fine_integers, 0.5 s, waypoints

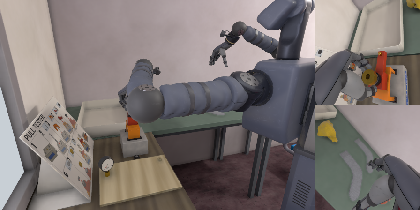R 500 -169 366, 0 0 -100, 100 0 0, 96, tips 15 -12 123, 21 106 124, 4 106 125, -13 107 122, -28 104 102. L 475 425 208, -1 0 -100, -96 -29 1, 40, tips 15 -19 125, 24 -75 125, 6 -74 126, -10 -40 66, -21 -38 59. Base. Camera -293 768 505, 80 -51 -32, -54 -84 -1
49951,-16890,36587,22230,22196,-13,9600,1495,-1202,12307,2111,10564,12424,395,10633,12532,-1254,10668,12163,-2814,10436,10223,47451,42487,20802,25141,-18720,-59,4000,1498,-1943,12451,2415,-7467,12542,614,-7417,12570,-969,-4018,6563,-2122,-3840,5885,0,0,0

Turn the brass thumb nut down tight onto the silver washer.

49997,-16910,36561,22233,22201,-8,9600,1492,-1200,12307,2112,10562,12425,393,10631,12533,-1256,10666,12164,-2816,10434,10224,47554,42576,20802,31099,-4095,-68,3946,1483,-1957,12450,2414,-7474,12540,611,-7430,12581,-974,-3983,6561,-2102,-3939,5930,-1,-1,2
